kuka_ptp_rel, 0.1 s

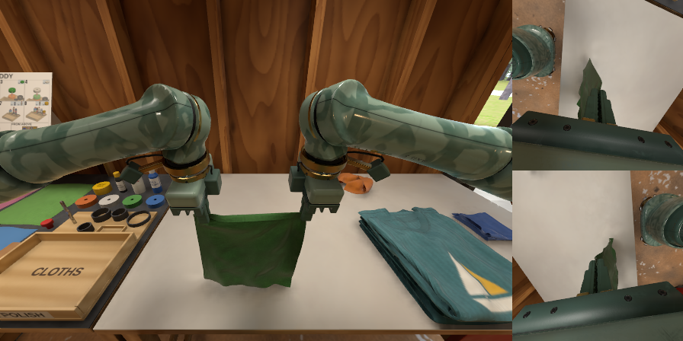R joints 112 31 -79 109 138 -125 33, 474 -104 1071, 19 1 -98, -98 1 -19, 3. L joints 111 31 -78 110 138 -125 33, 472 107 1066, 19 0 -98, 98 0 19, 3. Torso joints 267. Base. Head 0 29. Camera 188 0 1328, 88 0 -48, 0 -100 0

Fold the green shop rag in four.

R: PTP_REL {A1 -1.28, A2 -0.32, A3 0.12, A4 -1.32, A5 -1.25, A6 0.12, A7 -1.29}
R: GRIP(0.0)
L: PTP_REL {A1 -1.22, A2 -0.42, A3 0.11, A4 -1.65, A5 -1.08, A6 0.11, A7 -1.45}
L: GRIP(5.5)
